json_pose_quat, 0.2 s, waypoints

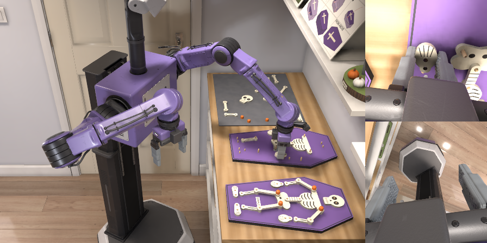R 343 -267 286, 0 0 -100, -38 -93 0, 94. L 603 197 46, 0 -1 -100, -35 94 -1, 33. Base. Camera 866 -1117 1146, -39 71 -59, 88 48 -1
{"right": {"position": [0.343, -0.267, 0.286], "rotation": [0.000, 0.981, -0.193, 0.001], "gripper": 0.094}, "left": {"position": [0.603, 0.197, 0.046], "rotation": [0.001, -0.177, 0.984, -0.004], "gripper": 0.033}, "base": [0.000, 0.000, 0.000]}

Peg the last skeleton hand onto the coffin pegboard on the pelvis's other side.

{"left": {"position": [0.603, 0.197, 0.036], "gripper": 0.000}}
